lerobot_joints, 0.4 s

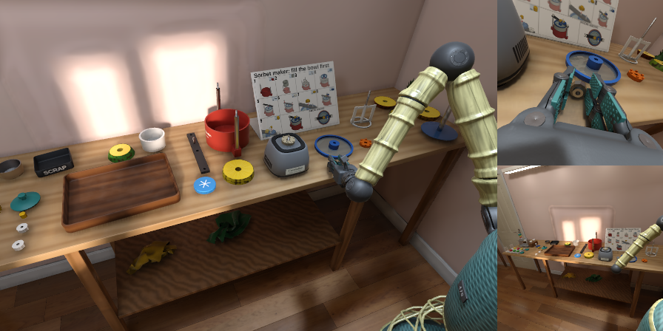R joints 148 28 18 135 -113 -99 -28, 604 -418 31, 35 -90 -27, -93 -36 -1, 29. Torso joints 402. Base. Camera 687 601 816, 20 -74 -65, -96 -28 2
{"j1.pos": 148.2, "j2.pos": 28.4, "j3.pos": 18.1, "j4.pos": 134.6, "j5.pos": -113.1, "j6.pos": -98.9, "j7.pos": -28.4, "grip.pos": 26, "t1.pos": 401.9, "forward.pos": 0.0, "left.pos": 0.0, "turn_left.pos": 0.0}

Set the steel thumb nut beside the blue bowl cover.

{"j1.pos": 148.0, "j2.pos": 28.5, "j3.pos": 18.1, "j4.pos": 134.6, "j5.pos": -113.0, "j6.pos": -98.6, "j7.pos": -28.3, "grip.pos": 42, "t1.pos": 401.6, "forward.pos": 0.0, "left.pos": 0.0, "turn_left.pos": 0.0}
